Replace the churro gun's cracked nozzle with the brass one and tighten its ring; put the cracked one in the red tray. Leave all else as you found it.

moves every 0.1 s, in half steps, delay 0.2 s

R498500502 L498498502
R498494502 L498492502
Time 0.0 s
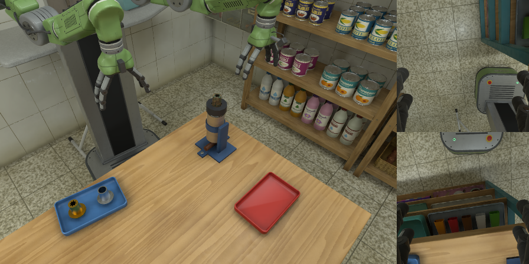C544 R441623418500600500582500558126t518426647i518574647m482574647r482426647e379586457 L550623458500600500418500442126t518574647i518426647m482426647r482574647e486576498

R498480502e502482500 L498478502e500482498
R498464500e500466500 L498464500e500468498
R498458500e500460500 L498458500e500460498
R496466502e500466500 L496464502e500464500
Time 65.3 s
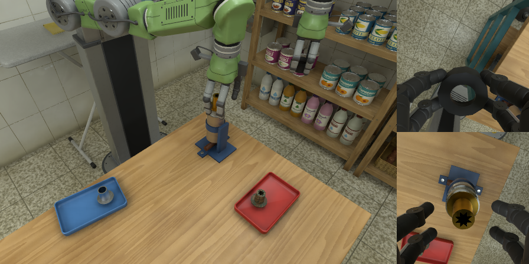C544 R514610392500600504547497588069t518458647i518543646m482542646r482458646e447564426 L571599420500600500465500406039t519527646i518473646m482472646r482528646e517550474

R498494500 Li502529489m502530488r502470489
R498494500 L496498502i502530489m502530488r502470489
R496486502 L481498494500504500500i502530489m502530488r502470489
R496474502 L458498483500512500500i502529489m502530488r502470489
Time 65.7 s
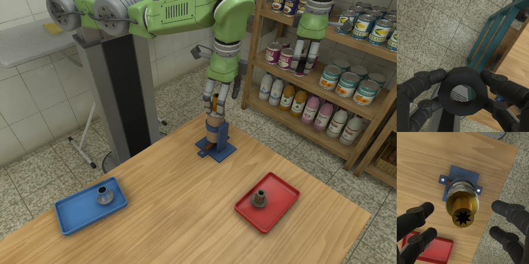C544 R514610392500600504547497588070t518458647i518543646m482543646r482457646e448564426 L571599420500600500465500406039t519527646i518473646m482472646r482528646e517550474

R492456495498502500500 L431498473500522500500i502529489m502530488r502470489
R485440486498504498500 L409500466500528500500i502529489m502530488r502470489
R465448466492510495500 L397500463500530500500i502530489m502530488r502470489
R440468441487518491500 L393498465500530500500i502530489m502530488r502470489
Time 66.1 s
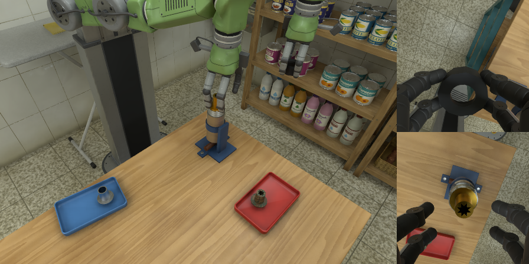C544 R513603391500600503548498588070t518458647i518543646m482543646r482457646e448561426 L561599416500600500455500411039t519527646i518473646m482472646r482528646e513550474

R425486428483524488500 L393498467500530502500i502529489m502530488r502470489
R422492423483524488500 L393500471502530502500i502529489m502530488r502470489
R424494422483524488500 L394502473502530502500i502529489m502530488r502470489
R424492422483526486500 L394500475500530502500i502529489m502530488r502470489
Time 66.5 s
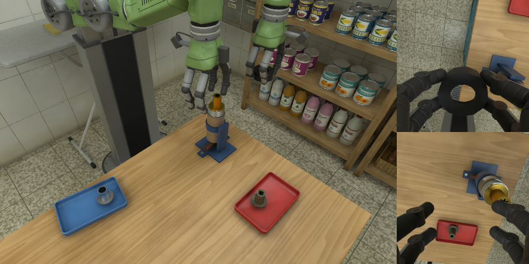C544 R502597378507600493559501581070t518458647i518543646m482543646r482457646e440561425 L540599408501600500436500423039t519527646i518473646m482472646r482528646e502551474

R426492424483526486500 L396500477500530502500i502530489m502530488r502470489
R425492426483524486500 L395500481500530500500i502530489m502530488r502470489
R426494424484524484500 L409500486500526500500i502529489m502530488r502470489
R425494426484524484500 L425500490500520502500i502529489m502530488r502470489
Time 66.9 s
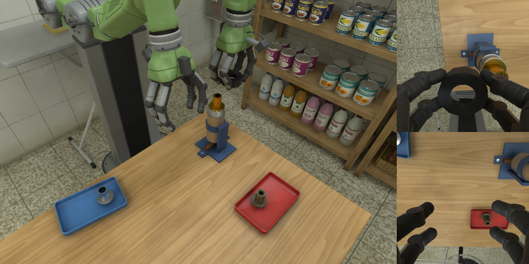C544 R486596361514597480573503568070t518458647i518543646m482543646r482457646e430567424 L518599403500600500421501439039t519527646i518473646m482472646r482528646e493553474

R435494435486520484500 L454500495500512502500i502529489m502530488r502470489
R449494446487516487500 L482500500i502530489m502530488r502470489
R469496469493510493500 Li502530489m502530488r502470489
Li502529489m502530488r502470489
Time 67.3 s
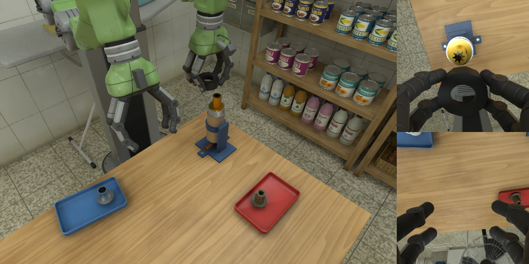C544 R472594345522592468583500556070t518457647i518543646m482543646r482457646e421573422 L504599400501600500414501449039t519527646i518473646m482472646r482528646e487556473

R500498502 Li502529489m502530488r502470489
Li502529489m502530488r502470489
Li502530489m502530488r502470489
Li502530489m502530488r502470489
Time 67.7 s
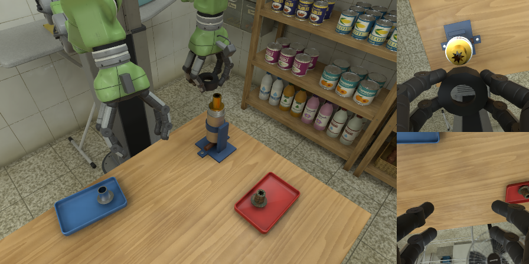C544 R469594342522591465585500553070t518457647i518543646m482543646r482457646e420574422 L504599400500600500414500449039t519527646i518473646m482472646r482528646e487556473

Li502529489m502530488r502470489
R502498504 L500498502i502529489m502530488r502470489
L500498502i502529489m502530488r502470489
Li502530489m502530488r502470489
R500498504 Li502530489m502530488r502470489
Li502530489m502530488r502470489
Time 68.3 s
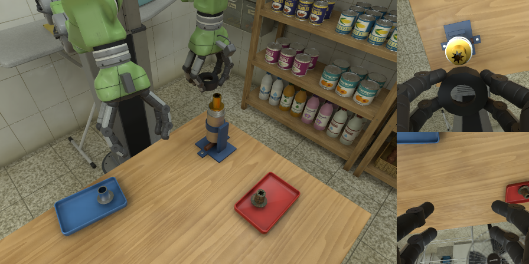C544 R469594342522591465585500553070t518457647i518543646m482543646r482457646e420574422 L504599400500600500414500449039t519527646i518473646m482472646r482528646e487556473

L502500498i502529489m502530488r502470489
L518504484i502529489m502530488r502470489
L529510473500498500500i502529489m502530488r502470489
L531522469498488500500i502530489m502530488r502470489
L525532476498476500500i502530489m502530488r502470489
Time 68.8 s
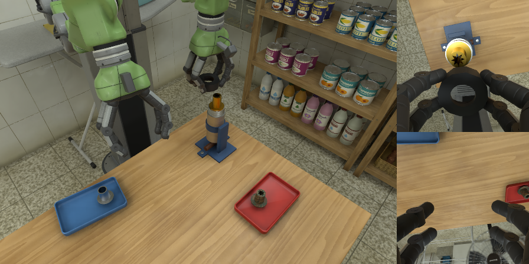C544 R469594342522591465585500553070t518457647i518543646m482543646r482457646e420574422 L506600399500600500414500449039t519527646i518473646m482472646r482528646e488556472

L513536489498468500500i502530489m502530488r502470489
L502534500498466500500i502529489m502530488r502470489
L497532506498468500500i502529489m502530488r502470489
L498528504498472500500i502530489m502530488r502470489
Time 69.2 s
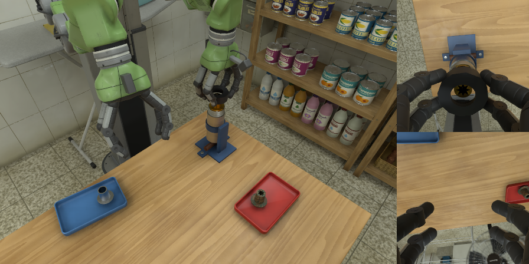C544 R470594342522591465585500553070t518457647i518543646m482543646r482457646e420574422 L511606393500600500422500437039t519527646i518473646m482472646r482528646e491557467

Re502502498 L500524502500476500500i502530489m502530488r502470489e500488502
L500518502500496500500i502530489m502530488r502470489e500486500
Re502498498 L500508502500544498500i502529489m502530488r502470489e500512498
Re500498498 L500504502498588498500i502530489m502530488r502470489e500532496
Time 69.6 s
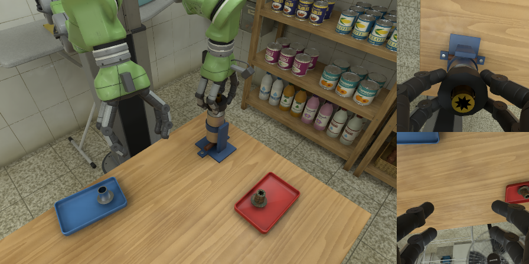C544 R469594342522591465585500553070t518457647i518543646m482543646r482457646e420575422 L510612394500600500437500422039t519527646i518473646m482472646r482528646e490558468

L500502502500610500500i502530488m502530488r502470488
L500502502500614500500i502530488m502530488r502470488
L500502502500614500500i502530488m502530488r502469488
L498502502500614500500t499479493i502530489m502531488r502469488
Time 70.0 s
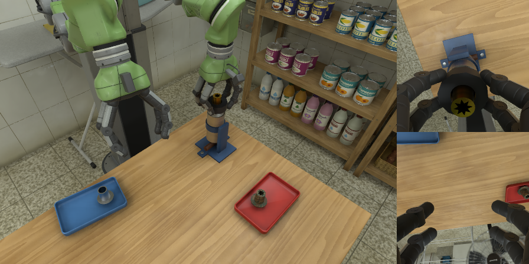C544 R469594342522591465585500553070t518457647i518543646m482543646r482457646e420574422 L510613393500600500407500462039t519527646i518473646m482472646r482528646e490562468

L500502502500614500500i502530489m502531488r502469488
L500502502500614500500i502530489m502531488r502469488
L500502504500614500500i502530489m502531488r502469488
L500502504500616500500i502530489m502531488r502469488
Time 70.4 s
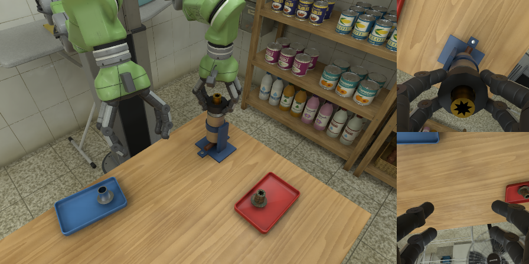C544 R469594342522591465585500553070t518457647i518543646m482543646r482457646e420574422 L510613393500600499409500542039t519527646i518473646m482472646r482528646e490565467

L500502504500616500500i502530489m502531488r502469488
L500502504500614500500i502530489m502530488r502469488
L500502504500614498500i502530489m502530488r502469488
L500502504500614498500i502530489m502530488r502469488
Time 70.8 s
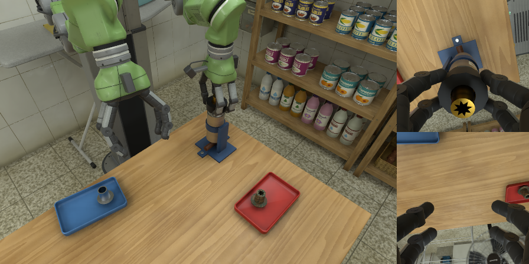C544 R469594342522591465585500553070t518457647i518543646m482543646r482457646e420574422 L510613393500600499469501595039t519527646i518473646m482472646r482528646e491569467

L500502504500614500500i502530489m502530488r502469488
L500502504500614500500i502530489m502530488r502469488
L500502504500614498500i502530489m502531488r502469488e501504494
Re502504498 L500502504500614498500i502530489m502531488r502469488e500494500
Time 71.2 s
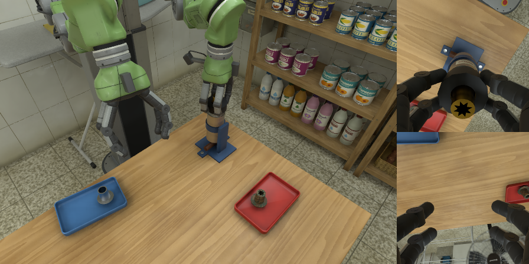C544 R469594342522591465585500553070t518457647i518543646m482543646r482457646e420574422 L510614394500600499548501588039t519527646i518473646m482472646r482528646e491572466

L500502504500614500500i502530489m502530488r502469488
L502502504500612500500i502530489m502530488r502469488e503504494
L502502502500612498500i502530489m502530488r502469488e500502496
L500502502500614498500t499480493i502530489m502530488r502469488
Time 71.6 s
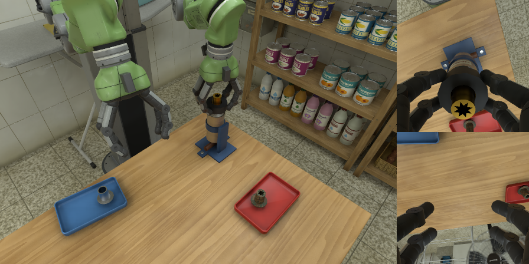C544 R469594342522591465585500553070t518457647i518543646m482543646r482457646e420575422 L510614394500600500597500525039t519527646i518473646m482472646r482528646e491573466

L502502502500614500500i502530489m502530488r502469488e502504496
L502502502500612500500i502530489m502531488r502469488e502500498
L500502502500612500500t499479493i502530489m502531488r502469488e500500498
L500502502498614500500i502530489m502531488r502469488e500504498
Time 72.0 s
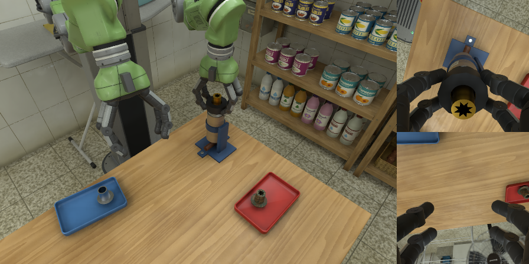C544 R469594342522591465585500553070t518457647i518543646m482543646r482457646e420574422 L510614394500600500585500447039t519527646i518473646m482472646r482528646e491573465

L500502502498614500500i502530489m502531488r502469488e500502498
L500502502500614500500i502530489m502531488r502469488
L500502502500614498500i502530489m502531488r502469488
L500502502498612500500i502530489m502531488r502469488
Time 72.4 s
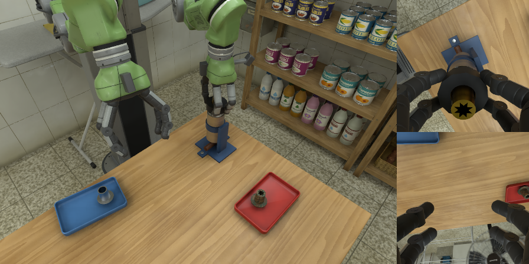C544 R469594342522591465585500553070t518457647i518543646m482543646r482457646e420574422 L511614394500600500519500402039t519527646i518473646m482472646r482528646e491573465

L500502502500612500500i502530489m502531488r502469488
L500502502500600500500i502530489m502531488r502469488
L500502502500560500500i502530489m502530488r502469488
Lt499480493i502530489m502531488r502469488
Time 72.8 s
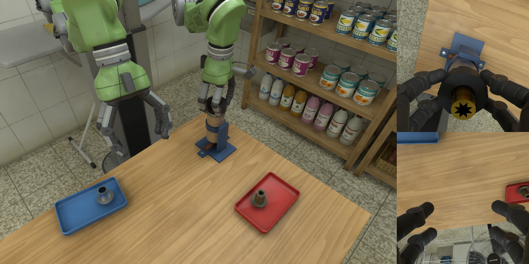C544 R469594342522591465585500553070t518457647i518543646m482543646r482457646e420574422 L511614394500600500442500418039t519527646i518473646m482472646r482528646e491576464

Li502530489m502531488r502469488
Li502530489m502531488r502469488
Lt499486496i502520494m501521494r502479494
Lt500497499i500505499m500505499r500495499
Lt500501500i500499500m500499500r500501500
L500502502500498500500t500501500i500499500m500499500r500501500
Lt500502500i500499500m500499500r500501500
Lt500502500i500498500m500498500r500502500
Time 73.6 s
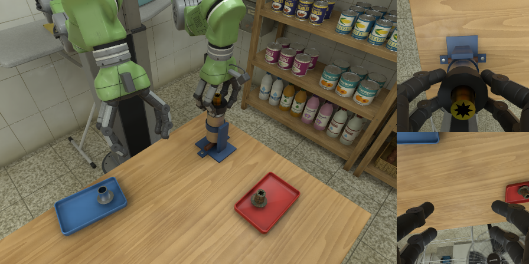C544 R469594342522591465585500553070t518457647i518543646m482543646r482457646e420574422 L511614393500600500423500436041t519528646i518472646m482471646r482529646e492578463

L500500504500484500500t500503500i500497500m500497500r500503500
L500498504500444500500r500503500
L500496504500408500500i500498500m500499500
L498496502498390500500r500501500
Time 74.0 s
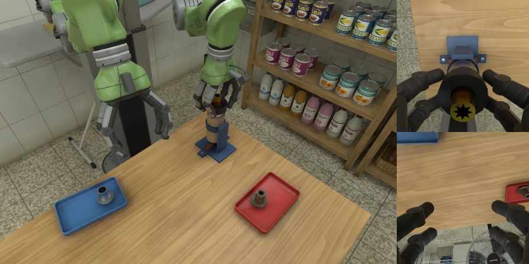C544 R469594342522591465585500553070t518457647i518543646m482543646r482457646e420574422 L511614393500600500426500433046t519531646i518469646m482468646r482532646e491578463

L500498504498388500500t500501500i500499500m500499500
L500498504500388500500
L500498502500388500500t500501501i500499501m500499501
L500498502500388500500
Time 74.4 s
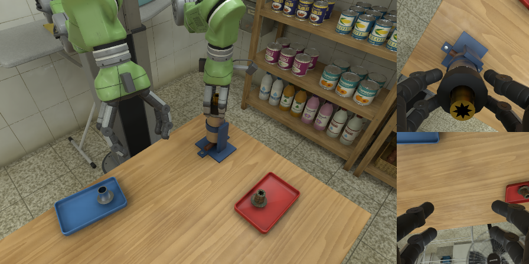C544 R469594342522591465585500553070t518457647i518543646m482543646r482457646e420574422 L510614393500600500480500402049t519533646i518467646m482467646r482534646e491575465

L500498502500388500500
L500498504500388500500
L500498504500388500500
L500498504498390500500
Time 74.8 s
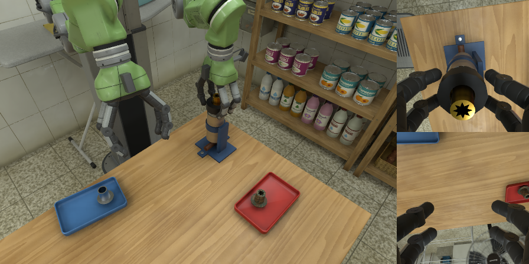C544 R469594342522591465585500553070t518457647i518543646m482543646r482457646e420574422 L510614393500600500565500424052t519534647i518466647m482466647r482534646e491570466

L500498502498388500500
L498498502500388502500
L500498502500388502500e502488496
L500498504500388500500
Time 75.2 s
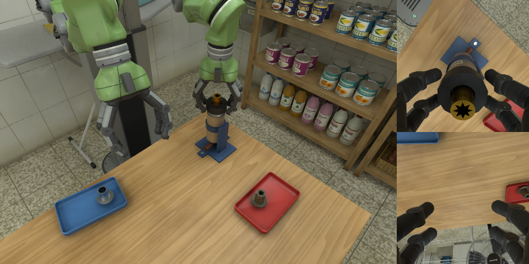C544 R469594342522591465585500553070t518457647i518543646m482543646r482457646e420574422 L510614394500600500600500495052t519534647i518466647m482466647r482534646e490565467

L500498504500388500500
L500498504500388500500e500486500
L500498502500388500500e502498496
L500498502500388500500
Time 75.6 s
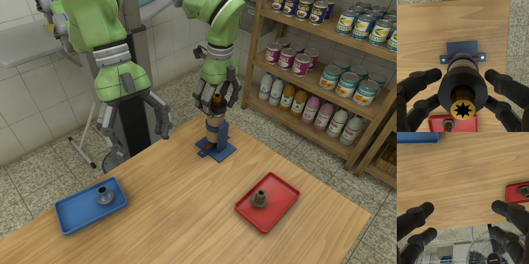C544 R469594342522591465585500553070t518457647i518543646m482543646r482457646e420574422 L510614394500600500572500569052t519534647i518466647m482466647r482534646e490562468

Re502498498 L500498502500388500500e502500498
L500498502498388500500e502502498
L500500504500388500500e502502498
L500498504500388502500e502500498
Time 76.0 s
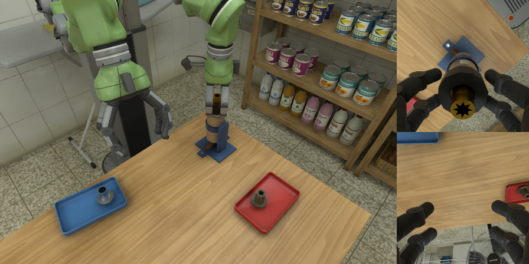C544 R469594342522591465585500553070t518457647i518543646m482543646r482457646e420574422 L510614394500600500499500600052t519534647i518466647m482466647r482534646e490561468

L500500504500388500500e502500498
L500498502500388500500e500502498
L500498502498388500500e500502498
L500498504498388500500e500500498
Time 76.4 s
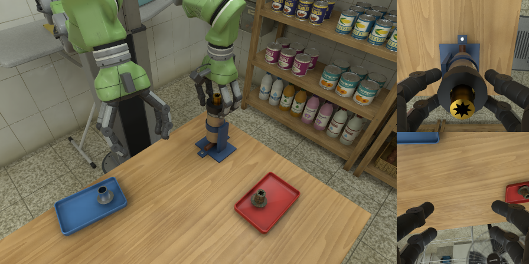C544 R469594342522591465585500553070t518457647i518543646m482543646r482457646e420574422 L510614394500600500426500568052t519534647i518466647m482466647r482534646e490561468

L500496504500388500500e500500498
L500498504500388500500
L500500502500394500500
L500498502500410500500
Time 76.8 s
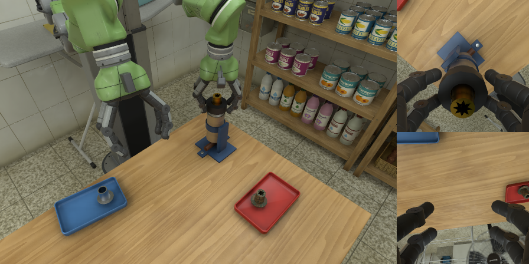C544 R469594342522591465585500553070t518457647i518543646m482543646r482457646e420574422 L510614394500600500400500493052t519534647i518466647m482466647r482534646e490561468

L498498502500426500500
L500496502500436500500
L500498504498458500500
L500498504498482500500
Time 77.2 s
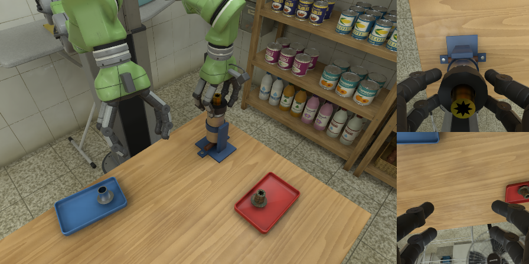C544 R469594342522591465585500553070t518457647i518543646m482543646r482457646e420574422 L510614394500600500422500437052t519534647i518466647m482466647r482534646e490558468

L500500504500496500500
hold
Lt500498500i500502500m500502500r500499501
Lt500495500i500506500m500505500r500495501
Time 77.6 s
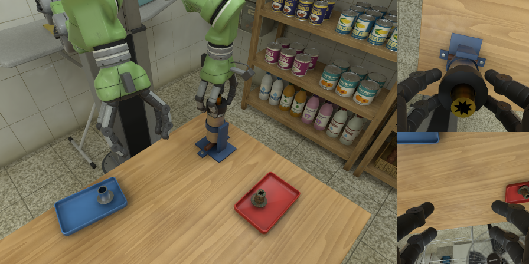C544 R469594342522591465585500553070t518457647i518543646m482543646r482457646e420574422 L510614394500600500441500419052t519534647i518466647m482466647r482534646e490556469

L500498502500502500500t500494500m500505500r500495500
Lt500494500i500506500m500505500r500494500
Lt500496499i500505499m500505499r500495499
L500500504500502500500t500487496i500520494m500519495r500481495
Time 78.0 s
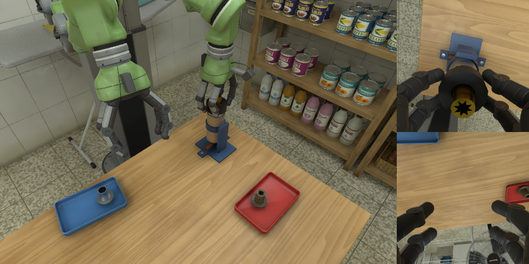C544 R469594342522591465585500553070t518457647i518543646m482543646r482457646e420574422 L510614394500600500440500420045t519530647i518469647m482469647r482531647e490556468

L500500504500504500500t499478492i500533487m500531488r500469488
L500498502500538500500t499476491i500535486m500533487r500466486
L500498502500580500500t499477492i500533487r500468487
L500498504498606500500t499478492m500531488r500469488
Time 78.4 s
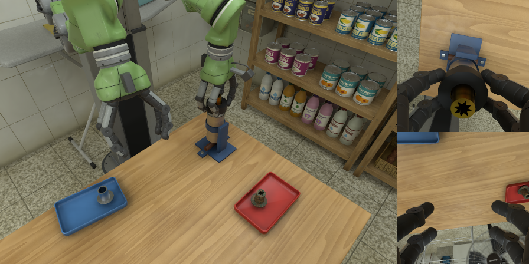C544 R469594342522591465585500553070t518457647i518543646m482543646r482457646e420574422 L510614394500600500437500422041t519528646i518471646m482472646r482528646e490556468

L500498504498612500500
L500498502500612500500t499479493i500532488m500530489r500470489
L500498502500612500500
L500498502500612500500
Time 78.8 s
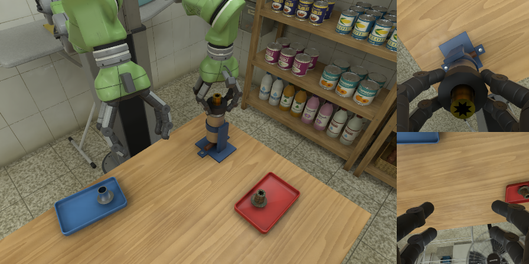C544 R469594342522591465585500553070t518457647i518543646m482543646r482457646e420574422 L510614394500600500401500486041t519528646i518471646m482472646r482528646e490560468

L500498502500612500500
L500498502500612500500
L500498502500612500500
L500498502500612500500i500531488m500529489
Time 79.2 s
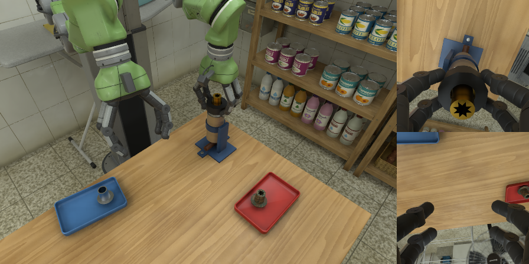C544 R469594342522591465585500553070t518457647i518543646m482543646r482457646e420574422 L510614394500600500422500562041t519528646i518471646m482472646r482528646e490563468

L500498502500612500500
L498498504500612500500
L498498504500612500500
L498498502500612500500
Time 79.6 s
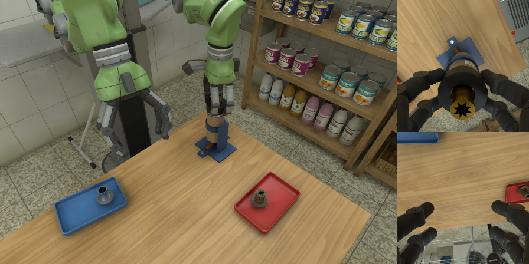C544 R469594342522591465585500553070t518457647i518543646m482543646r482457646e420574422 L510614394500600500482500598041t519528646i518471646m482472646r482528646e491567467

L500498504500612500500
L498498504500612500500
L498498504500612500500
L498498504498614500500
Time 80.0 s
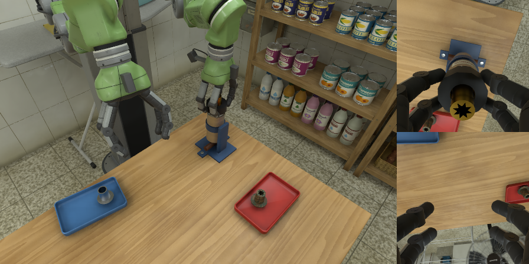C544 R469594342522591465585500553070t518457647i518543646m482543646r482457646e420574422 L510614394500600500567500575041t519528646i518471646m482472646r482528646e491570466

L500498504498612500500e500506496
Re502504498 L500498504500612500500e500494500
L500498504500612498500
L500498504500612498500e500504496
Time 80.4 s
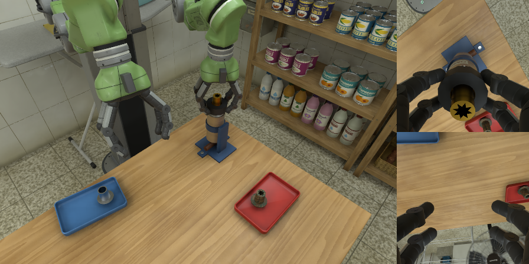C544 R469594342522591465585500553070t518457647i518543646m482543646r482457646e420574422 L510614394500600500599500513041t519528646i518471646m482472646r482528646e491573466

L500498504500612500500e500502496
L500498504500612500500e502500498
L500498504500612500500e502500498
L500498504500612500500e500498498
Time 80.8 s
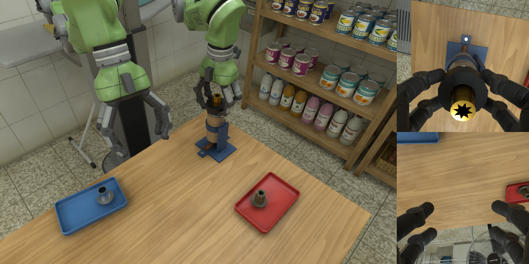C544 R469594342522591465585500553070t518457647i518543646m482543646r482457646e420575422 L510614393500600500577500437041t519528646i518471646m482472646r482528646e491573465

L500498504500612500500
L500498504498612500500
L500498504498614500500
L500498504500612500500
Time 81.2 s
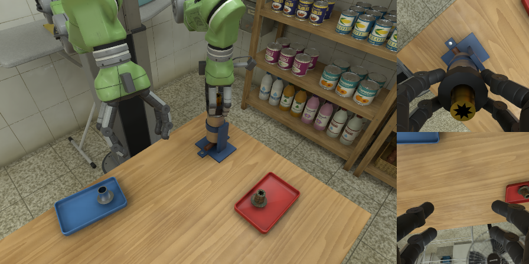C544 R469594342522591465585500553070t518457647i518543646m482543646r482457646e420575422 L510615394500600500507500400041t519528646i518471646m482472646r482528646e491574465

L500498502500608500500
L500498502500576500500
hold
L500496502500506500500
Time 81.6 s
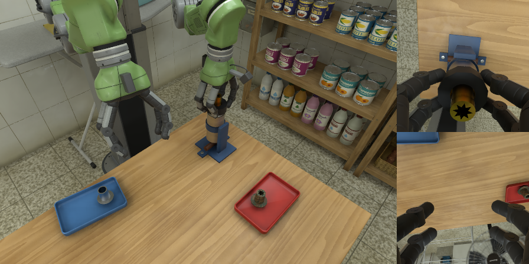C544 R469594342522591465585500553070t518457647i518543646m482543646r482457646e420575422 L510615394500600500433500426041t519528646i518471646m482472646r482528646e491577464

hold
Lt499482494i500527490m500526491r500474491
Lt500492498i500512497m500511497r500489497
Lt500501500i500500501m500500501r500500501
Lt500501500i500499500m500499500r500501500
L500498504500498500500t500502500i500499500m500499500r500501500
Li500499499m500498499r500501499
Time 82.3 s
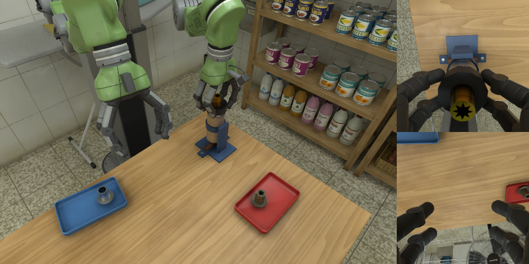C544 R469594342522591465585500553070t518457647i518543646m482543646r482457646e420575422 L510615394500600500423500436043t519529646i518470647m482471646r482529647e491579464

L500498502500496500500t500503500i500497500m500497500r500503500
L500498502500462500500t500503500i500497500m500497500r500503500
L500498504500420500500i500498500
L500500504500396500500
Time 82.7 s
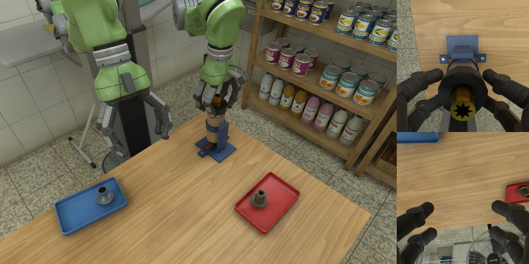C544 R469594342522591465585500553070t518457647i518543646m482543646r482457646e420575422 L510614394500600500424500435048t519531646i518468646m482468646r482531646e491579464

L500500504500388500500t499500500
L500498504500388500500t499500500
L500498502498388500500
L500500502498388500500
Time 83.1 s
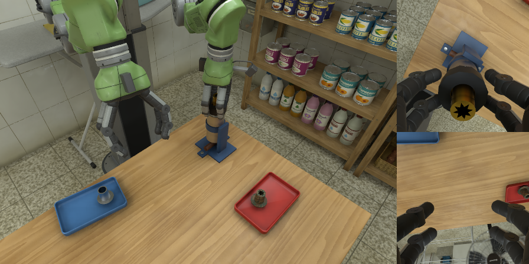C544 R469594342522591465585500553070t518457647i518543646m482543646r482457646e420575422 L510614394500600500471500404052t519534646i518466647m482466646r482533647e491575465

L500500502500388500500
L500498504500390500500
L500496502500388500500
L498498502500388502500
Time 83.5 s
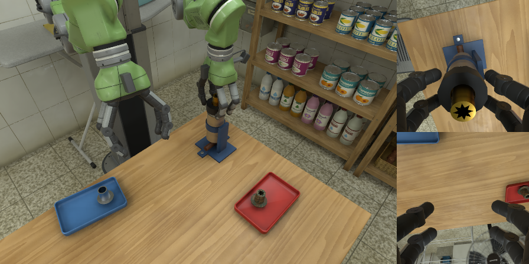C544 R469594342522591465585500553070t518457647i518543646m482543646r482457646e420575422 L510615394500600500559500419052t518534646i518466647m482466646r482534647e491571466

L500498504500388502500
L500500504500388500500
L500500504500388500500
L500498502500390500500e500490498
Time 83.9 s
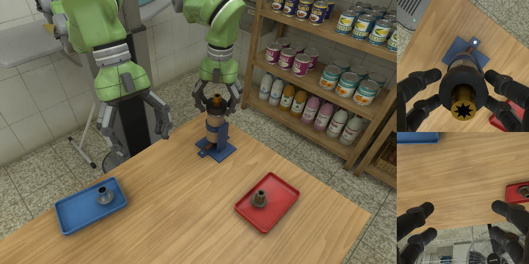C544 R469594342522591465585500553070t518457647i518543646m482543646r482457646e420575422 L510614394500600500599500487052t518534646i518466647m482466646r482534647e491566467

L500498502500388500500
L500498502500388500500
Re502498498 L500498502500388500500e500492498
L500498502500388500500e502502498
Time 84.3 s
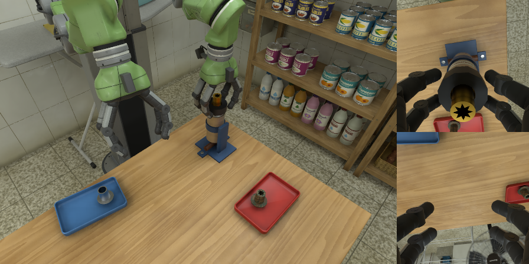C544 R469594342522591465585500553070t518457647i518543646m482543646r482457646e420575422 L510615394500600500577500563052t518534646i518466647m482466646r482534647e490563468

L500500504500388500500e502506498
L500498504498388500500e502498498
L500498504500388500500e500500500
L500498502500388500500e502500496
